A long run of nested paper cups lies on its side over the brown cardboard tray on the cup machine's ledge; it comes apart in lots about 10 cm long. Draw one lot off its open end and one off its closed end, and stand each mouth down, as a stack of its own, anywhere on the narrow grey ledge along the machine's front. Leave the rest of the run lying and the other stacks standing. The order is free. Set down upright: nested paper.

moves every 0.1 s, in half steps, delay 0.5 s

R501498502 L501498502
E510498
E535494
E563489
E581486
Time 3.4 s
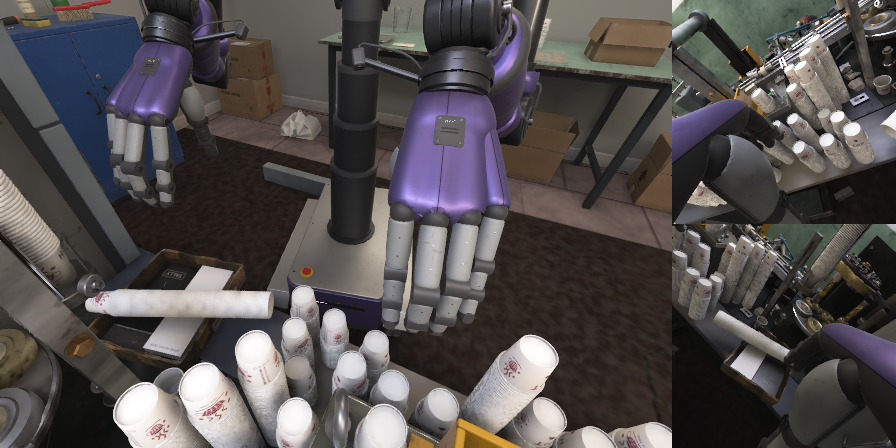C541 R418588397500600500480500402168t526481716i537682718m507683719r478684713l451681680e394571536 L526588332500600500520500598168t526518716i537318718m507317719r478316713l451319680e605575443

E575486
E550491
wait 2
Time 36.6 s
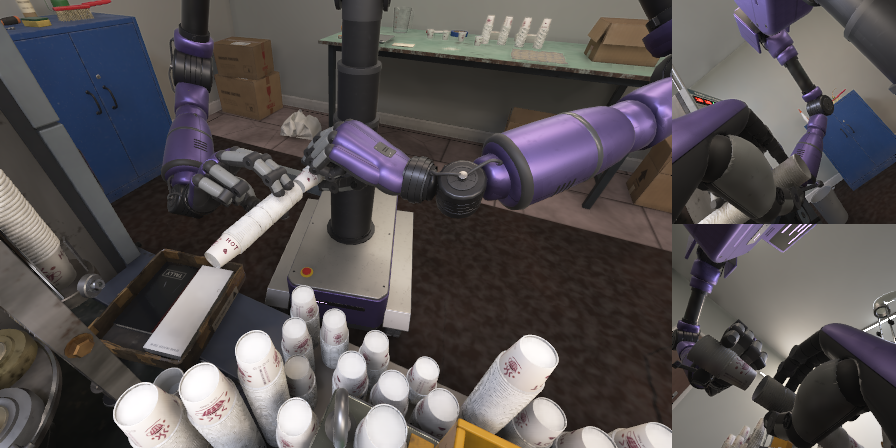C541 R469598385585512449510401494046t527545717i542616719m511618719r482575598l462573589e383570522 L489598414432563536554577468025t527454717i526382719m512423614r483427602l462429593e660533396

R482506481509524506500e520502531 L534502487474506503500
R477506474512530508500e529502541 L525506481469504506500
R473506467514534507500 L513508475465500507500
R471508465514534507500 L507510472463498507500t499495499
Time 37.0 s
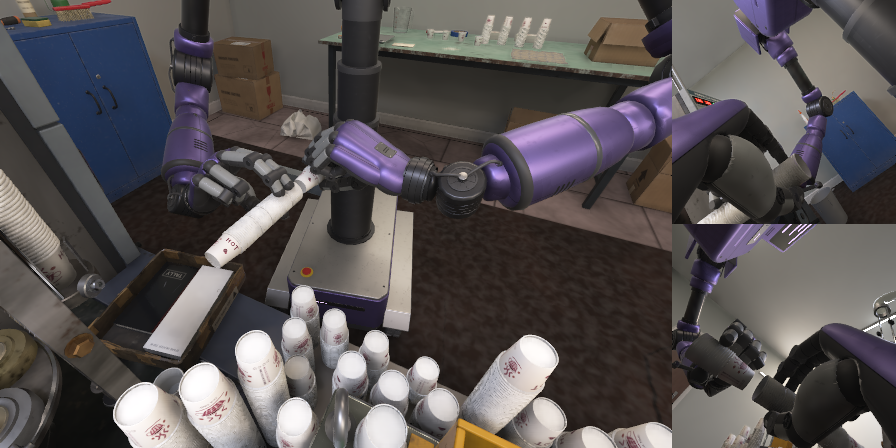C541 R468598385585512449510401493046t527545717i542616719m511618719r482575598l462573589e383570522 L489598414432563537554578468025t527454717i526382719m512423614r483427602l462429593e661534397

R470506463514536507500 L498512470463494509500
R468506460514536507500 L494514469467492509500
R469506457514536507500 L495514474473492507500
R468506453514536507500 L494510479479494506500
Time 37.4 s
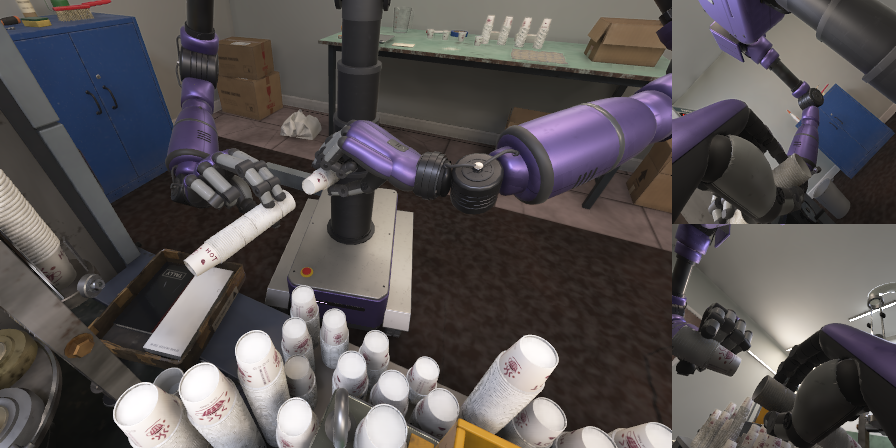C541 R463601379574521436513402483046t527545717i542616719m511618719r482575598l462573589e386569531 L495600409430567526550571451025t527454717i526382719m512423614r483427602l462429593e665529396

R466504450512536510500 L495508483481494506500
R466506450512536510500 L493508485483494505500
R465506448514536507500 L493510483483492505500
R467508445514536509500 L491510484483492505500
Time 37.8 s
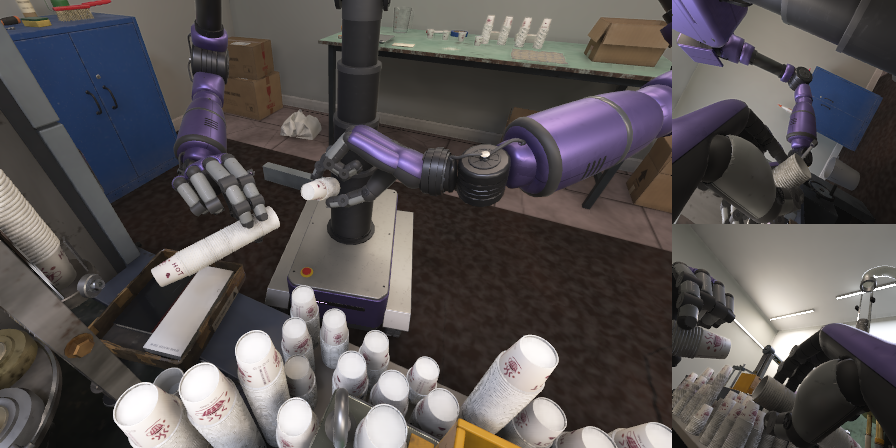C541 R456603369556533424513406468046t527545717i542616719m511618719r482575598l462573589e392569541 L494602401425566505549559436025t526454717i526382719m512423614r483427602l462429593e669529399

R466510443512538510500 L491512484483492505500
R466514443512536510500 L490510482481492506500
R469520445514536509500 L490512482481490506500
R471526449516534509500 L490512482483490505500
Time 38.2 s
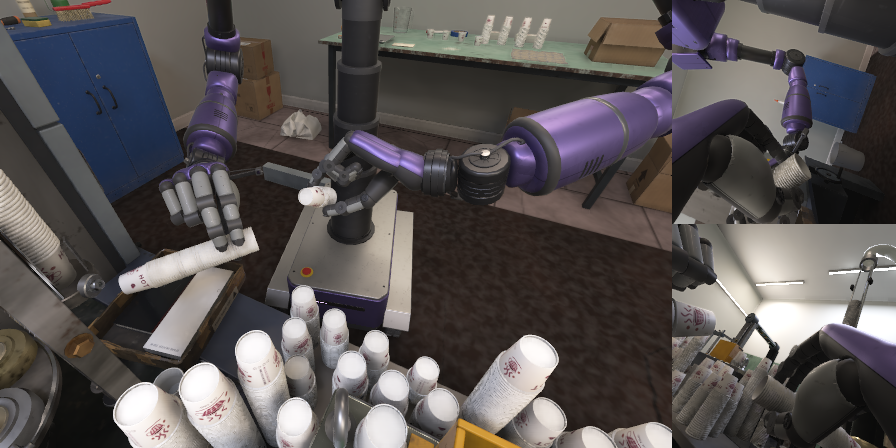C541 R447606357535545418509411455046t527545717i542616719m511618719r482575598l462573589e403570545 L492604396423563493549552430025t526454717i526382719m512423614r483427602l462429593e670531402

R482530463522526508500 L488512482483490505500
R494526479528516507500 L488512482483490505500
R496516489531508504500 L486512482483490505500
R499508494535504501500 L486514482482490503500
